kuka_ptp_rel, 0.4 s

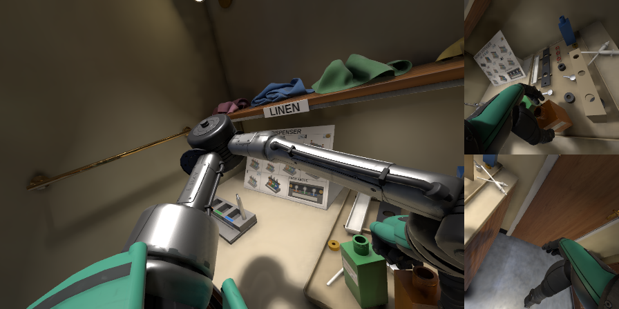R joints 37 55 -10 144 47 -101 47, 447 -217 93, 0 0 -100, 100 1 0, 96, tips 15 -12 123, 21 106 124, 4 106 125, -13 107 122, -28 104 102. L joints 141 50 -109 136 81 -103 127, 433 178 126, -1 0 -100, -68 -73 1, 63, tips 15 -8 124, 24 -86 126, 6 -86 125, -10 -40 66, -21 -39 59. Torso joints 122. Base. Head 67 9. Camera 177 85 438, 32 91 -27, 88 -39 -27

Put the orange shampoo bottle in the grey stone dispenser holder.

R: PTP_REL {A1 -0.03, A2 0.00, A3 -0.05, A4 -0.03, A5 -0.04, A6 0.04, A7 -0.01}
L: PTP_REL {A1 -0.89, A2 -0.27, A3 -1.60, A4 0.34, A5 -1.73, A6 1.07, A7 1.03}
L: GRIP(61.8)
L: SET_thumb({thumb_x -0.1, thumb_y -1.3, thumb_z 0.0})
